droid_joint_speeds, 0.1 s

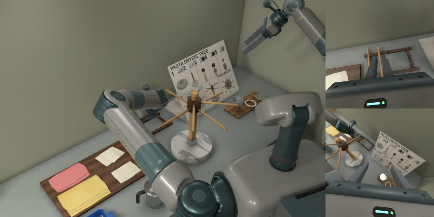R joints 98 48 -61 75 -79 90 -20, 734 -310 415, 37 49 -79, 80 -60 0, 85. L joints 103 20 -125 85 -115 58 96, 815 176 78, 56 18 -81, 30 -95 -1, 18. Torso joints 653. Base. Camera -448 525 1156, 74 -27 -61, -35 -94 -1

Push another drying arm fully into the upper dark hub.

[0.00, 0.00, 0.00, 0.00, 0.00, 0.00, 0.00, 0.34, 0.00, 0.02, 0.02, 0.03, -0.02, 0.02, 0.00, 0.86, 0.000, 0.000, 0.000, 0.00]
